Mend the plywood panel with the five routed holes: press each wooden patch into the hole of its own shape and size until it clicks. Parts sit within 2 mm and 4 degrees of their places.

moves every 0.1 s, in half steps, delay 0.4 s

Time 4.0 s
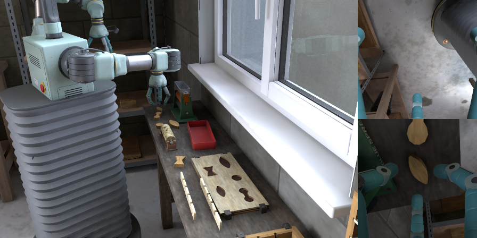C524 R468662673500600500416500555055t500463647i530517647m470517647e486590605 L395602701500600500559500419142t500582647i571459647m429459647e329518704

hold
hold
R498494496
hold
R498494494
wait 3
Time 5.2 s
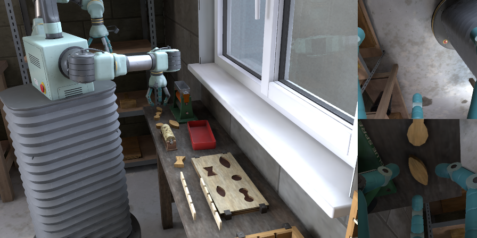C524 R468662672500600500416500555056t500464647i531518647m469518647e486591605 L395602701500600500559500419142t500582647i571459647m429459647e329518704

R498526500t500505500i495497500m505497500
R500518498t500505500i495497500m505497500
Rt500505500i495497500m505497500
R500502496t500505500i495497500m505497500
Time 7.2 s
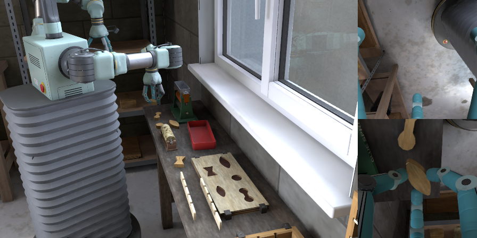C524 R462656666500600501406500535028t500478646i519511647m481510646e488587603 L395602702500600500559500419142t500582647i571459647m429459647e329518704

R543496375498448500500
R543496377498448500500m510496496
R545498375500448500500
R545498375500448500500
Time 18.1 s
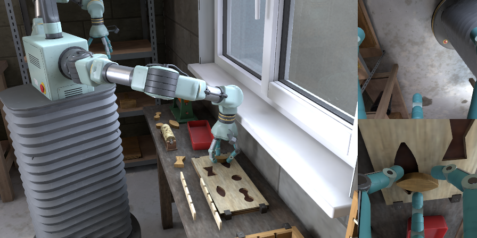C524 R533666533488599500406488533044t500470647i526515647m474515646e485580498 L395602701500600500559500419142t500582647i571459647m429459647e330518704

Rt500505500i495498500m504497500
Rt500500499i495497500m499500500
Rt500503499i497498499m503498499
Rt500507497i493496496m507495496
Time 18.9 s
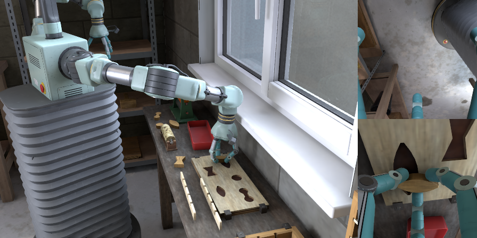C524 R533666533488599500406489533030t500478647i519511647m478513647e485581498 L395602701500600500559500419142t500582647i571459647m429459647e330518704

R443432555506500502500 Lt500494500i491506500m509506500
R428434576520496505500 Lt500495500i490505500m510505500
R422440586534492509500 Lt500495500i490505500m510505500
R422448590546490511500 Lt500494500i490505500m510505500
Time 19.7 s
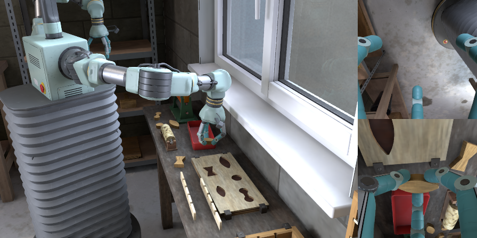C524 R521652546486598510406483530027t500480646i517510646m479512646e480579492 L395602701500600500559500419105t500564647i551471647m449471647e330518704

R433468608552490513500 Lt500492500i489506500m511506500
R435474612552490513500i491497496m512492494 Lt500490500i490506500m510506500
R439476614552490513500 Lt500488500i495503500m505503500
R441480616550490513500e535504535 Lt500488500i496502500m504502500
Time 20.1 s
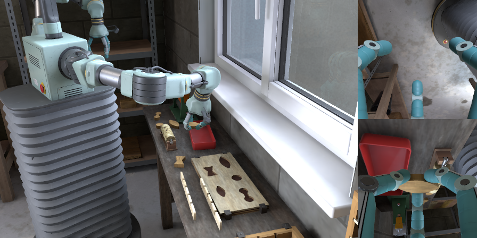C524 R507644563477590537406469517027t500480646i517510646m479512646e476580488 L395602701500600500559500419080t500554647i539477647m461477647e330518704

R443480616550490513500m511493495e541504543 Lt500491500i499501500m501501500
R443482616550490513500e543510553 Lt500493498i489507496m511507496
R443482616552492513500 Lt500496500i499501500m501501500
R443484618552492511500 Lt500494498i494503498m506503498
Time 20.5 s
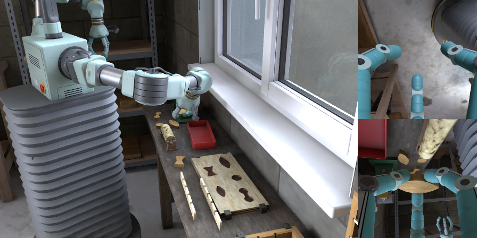C524 R495639584467572561409459499027t500480646i517510646m479512646e478581489 L395602701500600500559500419055t500542647i528484647m472484647e330518704

R443484618550492511500 Lt500498500i504497501m496497501
R441484618550490511500
R443484620550490513500 Lt500501501
R443484620552492513500 Li502499501m498499501
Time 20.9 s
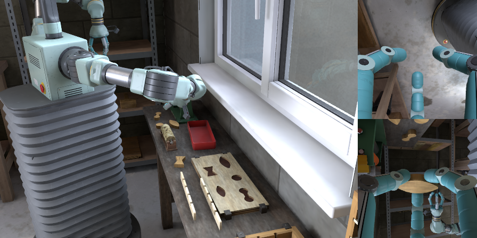C524 R484635605458547577413455479027t500480646i517510646m479512646e485583498 L395602701500600500559500419038t500532646i522488645m478488645e330518704

R443484620550492513500i491498496
R441482616550492513500
R443482612548492511500e493612618
R449484599542494509500
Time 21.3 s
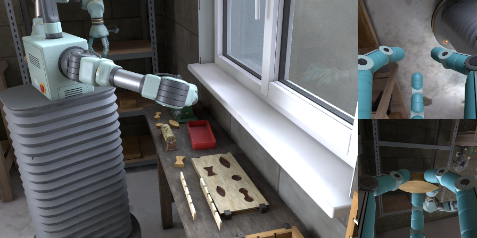C524 R474631626450519584418459460027t500480646i517510646m479512646e492595512 L395602701500600500559500419042t500530646i525485646m475485646e330518704

R456486585532494507500
R466488565520496505500
R475490547
R485494524
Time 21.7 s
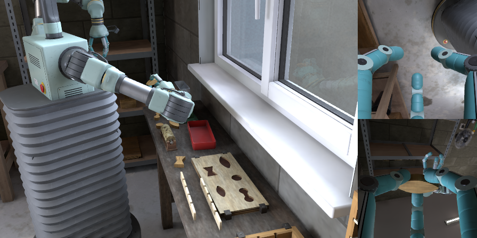C524 R464627648444488582424467444027t500480646i517510646m479512646e493616531 L395602701500600500559500419044t500530646i526485647m474485647e329518704

hold
hold
Rt499507498i492498497m512492495
hold
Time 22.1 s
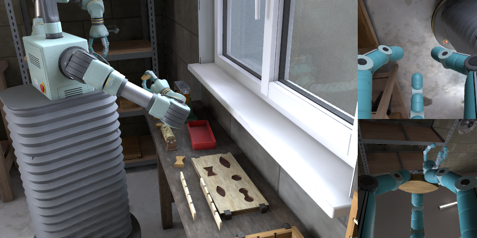C524 R457625661443474578427474437027t500480646i517510646m479512646e491626546 L395602701500600500559500419044t500530646i526485647m474485647e329518704

hold
hold
hold
R500498496 L498496496
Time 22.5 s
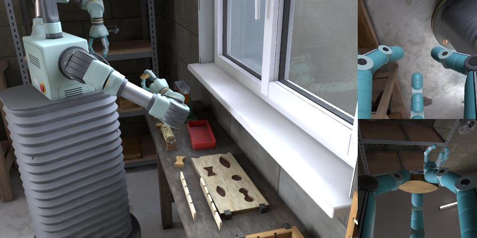C524 R456625662443474578427474437027t500480646i517510646m479512646e491626547 L395602701500600500559500419044t500530646i526485647m474485647e329518704

hold
hold
R500498498
hold
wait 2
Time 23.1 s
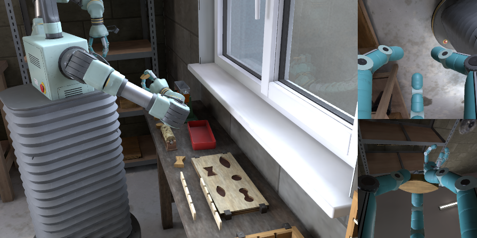C524 R457625662443474578427474437027t500480646i517511646m479512646e491626547 L395602701500600500559500419044t500530646i526485647m474485647e329517704

L496496500498496498500
L494496506496492494500
L490496512494484490500
L486498518492478484500e456526509
L485500524487472480500e444536511
L485502526483468476500e434548514
L485506528477464475500e428564518
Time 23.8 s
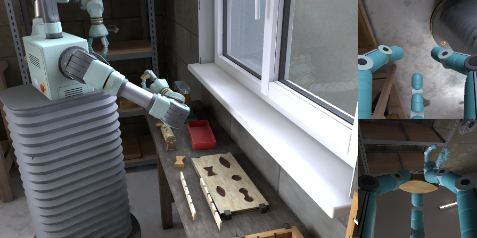C524 R457625662443474578427474437027t500480646i517511646m479512646e491626547 L395602702502600498561497421044t500530646i526485647m474485647e328518704

L487512528473462471500e424578520
L491518528469460469500
Rt499507497i493498498m513493494 L499524522465460467500
L508530516459462467500
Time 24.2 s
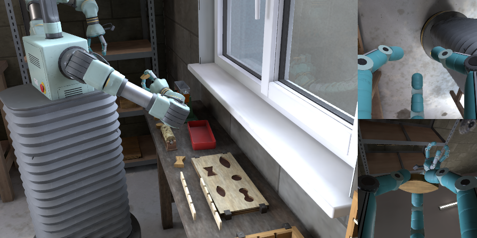C524 R457625662443474578427474437027t500480646i517511646m479512646e491626547 L393602706515598491573483434044t500530646i526485647m474485647e317525706

L522536509455464467500
L536540499453468469500e479636531
L550540489451474471500e497640532
L563538476449480473500e515644536
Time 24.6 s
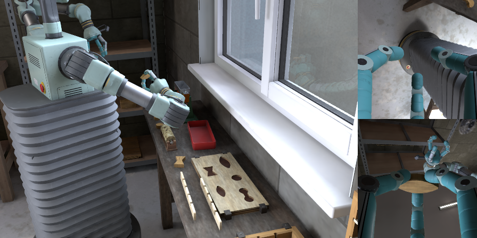C524 R457625662443474578427474437027t500480646i517511646m479513646e491626547 L392606711538590478580456460044t500530646i526485647m474485647e303541710

L575534466449486475500e535642533
L585530456449492479500e551638533
Rt499506497i491498497m512491494 L591524446454498483500e571622532
L596516435458504485500e583608530
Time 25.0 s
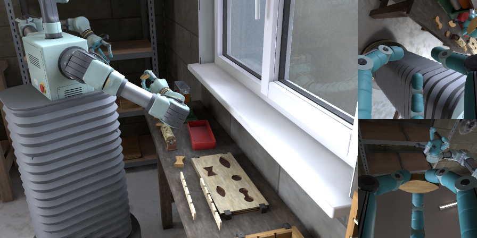C524 R457625662443474578427474437027t500481646i518511646m480513646e491626547 L400613711559571463574434492044t500530646i526485647m474485647e297565715

L596508429462508489500e593590528
L590502426466510493500e595578522
L582496426470510495500e594560518
L572494428476510497500e588546514
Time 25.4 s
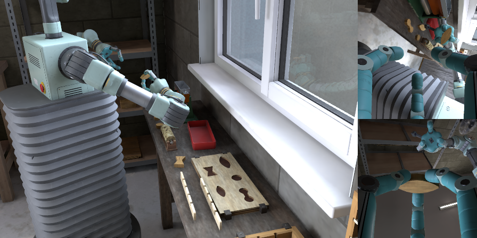C524 R457625662443474578427474437027t500481646i518511646m480513646e491626547 L416618703569549447566426517044t500530646i526485647m474485647e304589721

L562492434480510499500e580536510
L550492441486510500500e572526508
L539492453490508500500e558518504
L525494465494506500500e542512503
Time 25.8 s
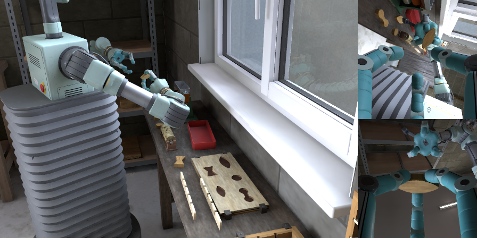C524 R457625662443474578427474437027t500480646i517511646m479512646e491626547 L432618690567533434564429529044t500530646i526485647m474485647e321604725

L513494480496504500500e526506501
hold
hold
hold
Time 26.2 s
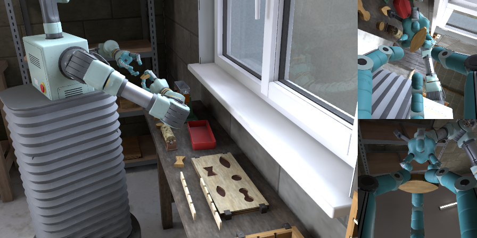C524 R457625662443474578427474437027t500480646i517511646m479512646e491627547 L441617680563527427566431531044t500530646i526485647m474485647e333609726

B500499499
B500494493
B501486482
B501476470
B501467458
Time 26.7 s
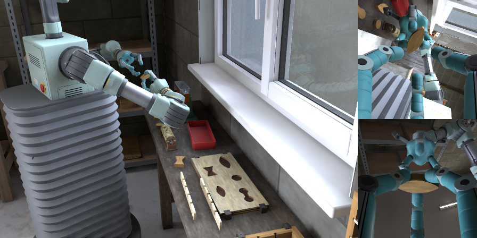C524 R457625662443474578427474437027t500480646i517511646m479512646e491626547 L443617678562526426566432531044t500530646i526485647m474485647e336609727

B500458448
B500451439
B500445432
B499440426
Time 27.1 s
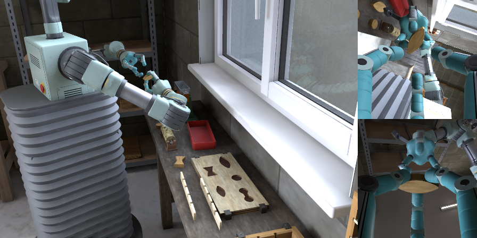C524 R462625655446474580424474441027t500480646i517511646m479512646e492626538 L449617672559525423567432528044t500530646i526485647m474485647e346609724

B499437421
B499435418
B499434417
B498434418
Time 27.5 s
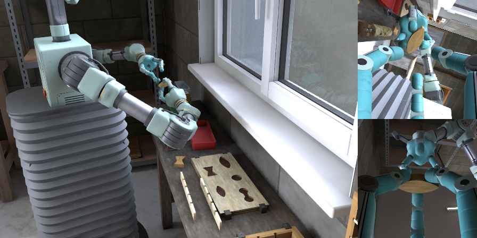C524 R484625622461474588415474454027t500480646i517511646m479512646e492626502 L473617641545526414571432516044t500530646i526485647m474485647e379609711

B498436420
B499440424
B500445430
B500451438
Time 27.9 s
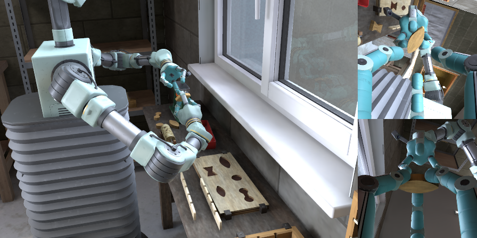C524 R502625573482474595407474475027t500480646i517511646m479512646e483626455 L496617594524526406573432500044t500530646i526485647m474485647e421609684

B500458447
B500466458
B501475468
B501484480
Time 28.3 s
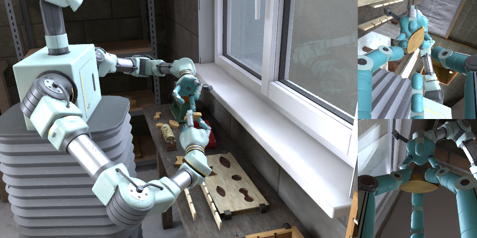C524 R509625524503474596404474496027t500480646i517511646m479512646e464626413 L507617545503526404571432483044t500530646i526485647m474485647e453609650

B500493491
hold
Rt499506498i491499497m513492494
hold
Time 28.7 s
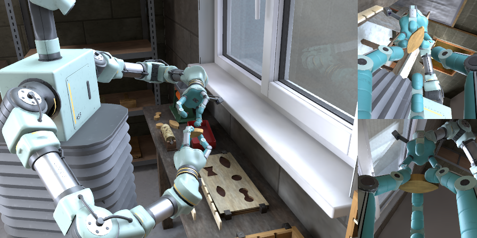C524 R507625494515474595404474508027t500480646i517511646m479512646e449626390 L509617515490526404568432474044t500530646i526485647m474485647e469609626

hold
hold
hold
hold
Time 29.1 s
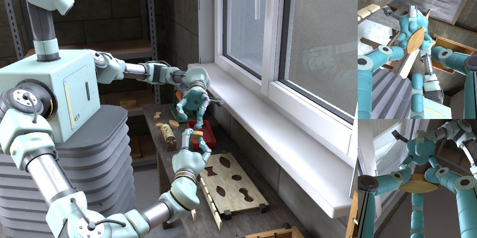C524 R507625492517474595404474510027t500480646i517511646m479512646e447626388 L509617513489526404568432474044t500530646i526485647m474485647e470609624

hold
L496500488
L495504476
L493508458498500498500
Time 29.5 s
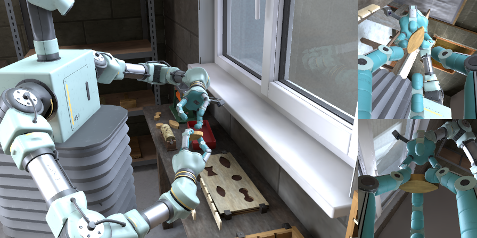C524 R507625491517474595404474510027t500480646i517511646m479512646e447626388 L509617513489526404568432474044t500530646i526485647m474485647e471609623

L493512450
L491514446
L491512446
L491510452
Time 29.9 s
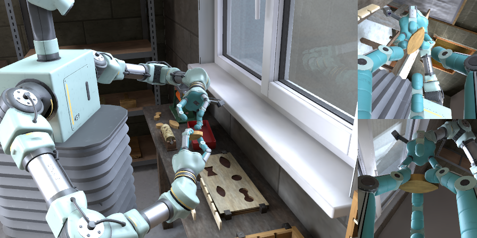C524 R507625492517474595404474510027t500480646i517511646m479512646e447626388 L509617511489526404568432474044t500530646i526485647m474485647e471610622

L493506460
L495504472
L495502480
hold
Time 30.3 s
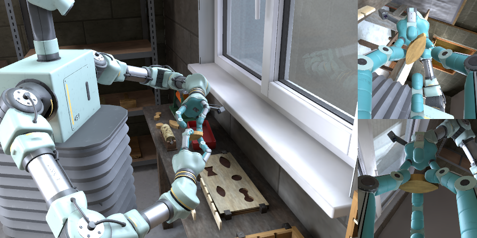C524 R507625492517474595404474510027t500480646i517511646m479512646e447626388 L508620502489525404568431474044t500530646i526485647m474485647e475613617

hold
hold
L498498500t500496500i496502500m504502500
Lt500495500i495503500m505503500
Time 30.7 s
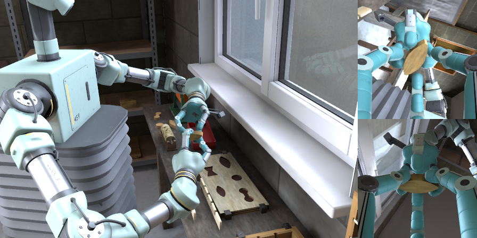C524 R507625492517474595404474510027t500480646i517511646m479512646e447626388 L507621496489525404568431474044t500530646i526485647m474485647e478615614

Lt500495500
Lt500495500i495503500m505503500
Lt500495500i495503500m505503500
Rt499505498i493499497m511494495 Lt500495500i499501500m505503500
Rt499504499i494499498m509495496 Lt500498499i496502498m503502498
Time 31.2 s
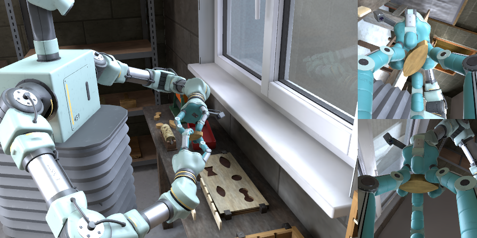C524 R507625492517474595404474510027t500480646i517511646m479512646e447626388 L507622496489525404568431474038t500527646i523486647m477486647e479615613

Lt500495498i492505496m507504496
Rm511494496 Lt500495497i490506495m508505495
Rm512493495 Li491505496m508504496
Lm507503497
Rm511494495
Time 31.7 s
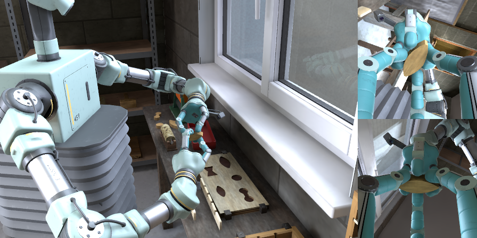C524 R507625492517474595404474510027t500480646i517511646m479513646e447626388 L507622496489525404568431474030t500522647i521488647m481489647e479615613

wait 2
Rt500502499i497500499m505497498
Rt500499500i499500500m501500500
Rt500498500i501501500m499501500
Rt500497500i503502500m498501500
Rt500496500i504502500m497502500
Rt500491500i507504500m493504500
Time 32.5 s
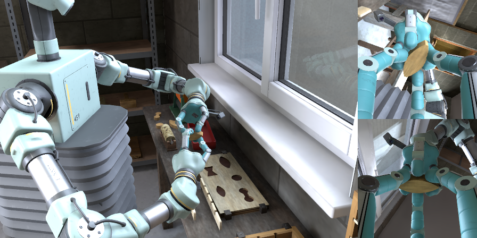C524 R507625492517474595404474510028t500480647i518511646m479513646e447626388 L507622496489525404568431474028t500522646i520488646m481490646e479615613

Rt500491500i508504500
Rm497501500
hold
hold
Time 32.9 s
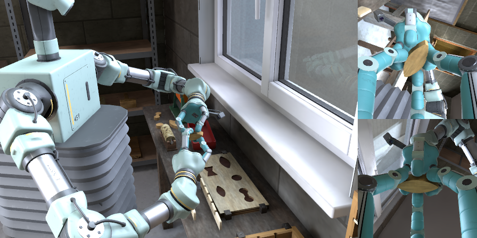C524 R507625492517474595404474510034t500476647i520512647m477514647e447626388 L507622496489525404568431474028t500522646i520488646m481490646e479615613

Li492506496m507502497
hold
R496500488
R491506468
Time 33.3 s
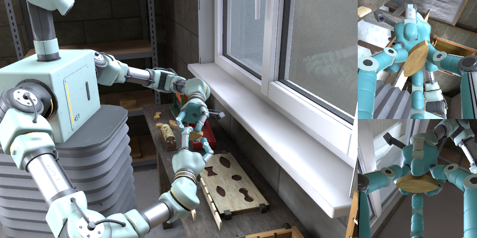C524 R507625492517474595404474510049t500468647i528516647m471517647e447626388 L507622496489525404568431474028t500522646i520488646m481490646e479615613

R486512438
R480516410
R475512397488498500500 L498502502504502498500
R473506399468496501500 L500512512510506494500
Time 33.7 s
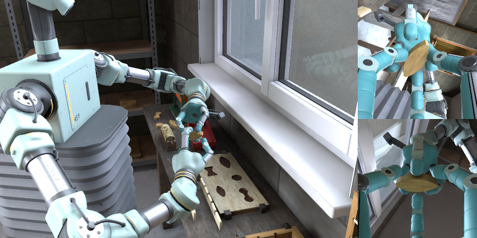C524 R507625491517474595404474510049t500467647i528516647m472516647e447626387 L507622496489525404568431474028t500522646i520489646m482489646e479615613

R474496405450492499500 L508522514520514485500
R474490411438490500500 L514532512531524477500
R474486415434490500500 L522536501541530473500
R474482417434490500500 L528538491547534469500
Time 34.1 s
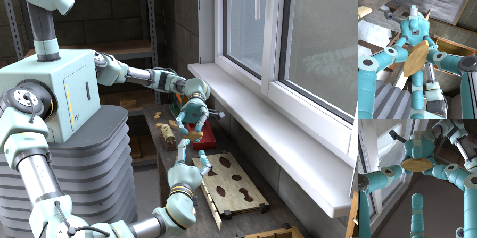C524 R504628475517478596404474511049t500467647i528516647m472516647e440623380 L507622496489526404567431473028t500522646i520489646m482489646e479615613

R474482417434490500500 L530538483549534467500
R472480419432490500500e477390479 L529538479549536467500t500494498i490505496m507502498
R472478421432492500500e480396487 L527538477549534467500t500493497i489505495m508503497e545460443
R470476423432492500500 L529536475551534467500i489506495e561428402
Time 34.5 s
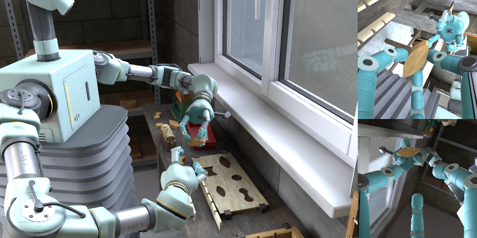C524 R499628459512515598403479515049t500467647i528516647m472516647e434602368 L510629498480546414552430451028t500522646i520489646m482489646e484610610

R470478423432490500500 L527536473551534467500t500492497i488507495m510504496e557428392
R470476423432490502500 L529534471551536467500e551418387
R472478423432490502500 L525538471549536467500e539440381
R472478425432490502500 L525540473549534467500
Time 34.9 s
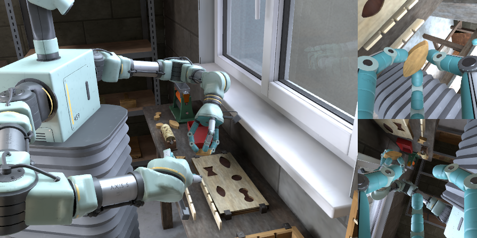C524 R494626444507553585403485517049t500467647i528516647m472516647e429582363 L515637495476574436525441423028t500522646i520488646m481489646e496599597

R472478427432488500500 L521542475549534467500
R472480429432488500500 L519544479547534467500t500494498i490506495m508503497
R472482437438490502500 L518550482539528471500t500496498i491505496m506502498
R477484445446492501500 L516558486526518481500i491506496
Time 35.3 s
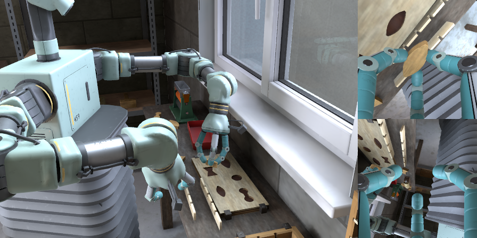C524 R489624428503583556402492517049t500467647i528516647m472516647e425568363 L521645490483593468495467406028t500521646i520488646m482489646e505587578

R481486456456494501500 L512560490
R485490468466494501500 L506552496
R490492482478496501500 L502536500
hold
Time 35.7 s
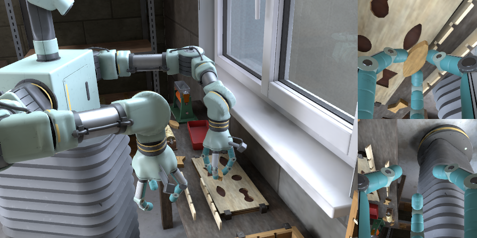C524 R484621414500598520401498513049t500467647i528516647m472516647e424558365 L525654487498600497473497404028t500522646i520488646m481489646e508580557

R496496498
hold
hold
hold
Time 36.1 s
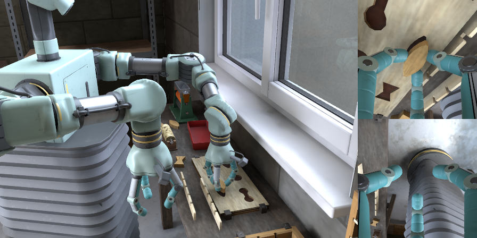C524 R482620408500600501401500511049t500467647i528516647m472516647e425552367 L527663486499600500471500404028t500522646i520489646m481489646e507584551

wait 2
R498496506 L498498504
hold
R498496506 Li490505496
L498496504
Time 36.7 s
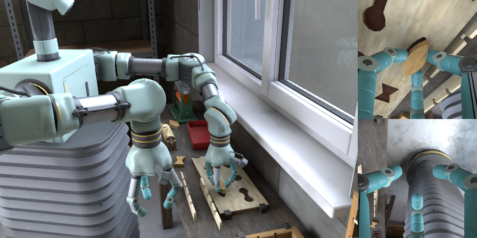C524 R482620407500600500401500511049t500467647i528516647m472516647e425552367 L527664486499600500471500404028t500522646i520489646m481489646e507585551

hold
hold
L498502502
L500506502
L500510502
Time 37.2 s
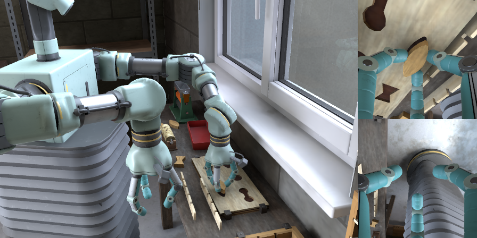C524 R482620408500600500401500510049t500467647i528516647m472516647e425552367 L527664486499600500471500404028t500522646i520488646m481489646e507585551

L498510502
L498510502
L498510502
L498506502
hold
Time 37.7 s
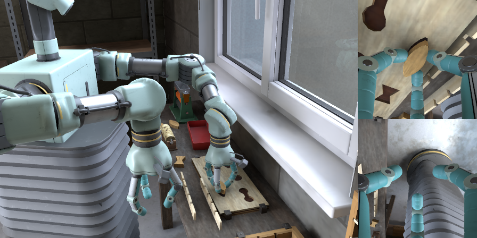C524 R482620408500600500401500510049t500467647i528516647m472516647e425552367 L527665486499600500471500404028t500522646i520488646m481489646e507586551

hold
hold
L498498502t500497499i492505497m505501499
L498500502500498500500t500499500i497502499m502500500
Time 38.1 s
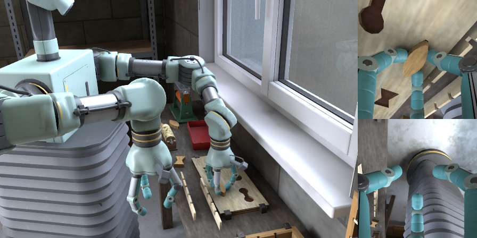C524 R482620408500600500401500510049t500467647i528516647m472516647e425552367 L527667486499600500471500404028t500522646i520488646m481489646e507587551

Lt500501500i501500500m499500500
L498498502t500502500i502499500m498499500
Lt500503500i503498500m497498500
L498494502t500504500i504497500m496497500
L498484502t500505500i505497500m494496500
